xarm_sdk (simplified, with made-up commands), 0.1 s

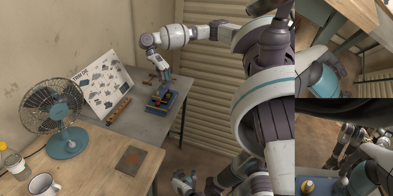R 458 -390 1028, -4 2 -100, -83 56 4, 20, tips 21 38 153, 33 79 154, 9 78 154. L 221 25 778, -20 -90 -39, -87 -2 49, 40, tips 21 -27 153, 30 -88 155, 6 -88 154. Base. Camera 211 596 1695, 26 -74 -62, -95 -31 -4
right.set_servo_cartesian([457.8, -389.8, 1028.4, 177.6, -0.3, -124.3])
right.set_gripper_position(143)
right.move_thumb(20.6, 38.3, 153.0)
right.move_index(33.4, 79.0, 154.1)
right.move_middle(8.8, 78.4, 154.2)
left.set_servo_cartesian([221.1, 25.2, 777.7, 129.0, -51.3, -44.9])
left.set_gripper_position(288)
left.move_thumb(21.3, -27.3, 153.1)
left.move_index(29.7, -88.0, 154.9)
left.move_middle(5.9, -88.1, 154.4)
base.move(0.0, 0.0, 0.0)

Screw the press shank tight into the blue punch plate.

right.set_servo_cartesian([455.9, -390.0, 1028.5, 177.7, -0.1, -146.0])
right.set_gripper_position(20)
right.move_thumb(22.8, 53.6, 148.2)
right.move_index(32.4, 72.2, 152.1)
right.move_middle(8.8, 73.2, 151.9)
left.set_servo_cartesian([220.6, 25.0, 777.8, 129.0, -51.3, -45.0])
left.move_thumb(20.7, -27.1, 153.1)
base.move(0.1, -0.1, 0.0)
